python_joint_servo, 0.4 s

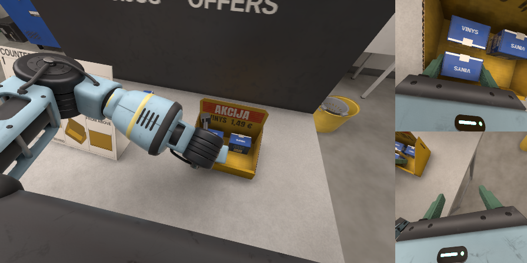R joints 145 107 -104 136 -87 68 0, 384 -396 1001, 51 29 -81, 50 -87 1, 80. L joints 114 19 -110 116 -132 78 104, 471 37 825, 49 -2 -87, -6 -100 -1, 76. Torso joints 400. Base. Head 12 52. Camera 189 16 1298, 60 13 -79, 21 -98 0
right.servo_j([2.525, 1.870, -1.817, 2.371, -1.522, 1.192, -0.002])
right.gripper.move(0.080)
left.servo_j([1.994, 0.332, -1.917, 2.023, -2.299, 1.363, 1.809])
left.gripper.move(0.076)
torso.move(0.400)
base.move(0.000, 0.000, 0.000)
head.move(0.208, 0.909)

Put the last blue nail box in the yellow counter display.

right.servo_j([2.525, 1.871, -1.817, 2.371, -1.522, 1.193, -0.002])
left.servo_j([2.021, 0.340, -1.891, 2.047, -2.263, 1.386, 1.801])
left.gripper.move(0.085)
